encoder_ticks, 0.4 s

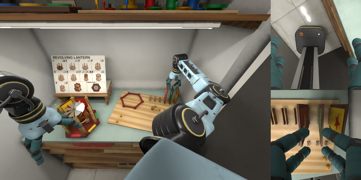R joints 119 121 -99 74 -112 97 -67, 152 -747 1001, 0 -9 -100, -95 -32 3, 19, tips 19 -18 131, 19 17 131, -19 18 131, -19 -18 131. L joints 99 2 -82 85 -82 99 -6, 404 -77 1114, 0 0 -100, 0 -100 0, 112, tips 19 66 131, 19 -66 131, -19 -66 131, -19 66 131. Torso joints 748. Base. Head -60 39. Camera 96 -76 1459, 39 -67 -63, -86 -50 0
3397,3426,918,2886,773,3148,1283,19,19,-18,131,19,17,131,-19,18,131,-19,-18,131,3176,2075,1115,3010,1120,3174,1975,112,19,66,131,19,-66,131,-19,-66,131,-19,66,131,748,0,0,2048,1368,2494

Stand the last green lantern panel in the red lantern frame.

3397,3424,917,2881,774,3146,1281,19,19,-18,131,19,17,131,-19,18,131,-19,-17,131,3176,2071,1115,3007,1120,3174,1975,112,19,66,131,19,-66,131,-19,-66,131,-19,66,131,748,0,0,2048,1369,2495
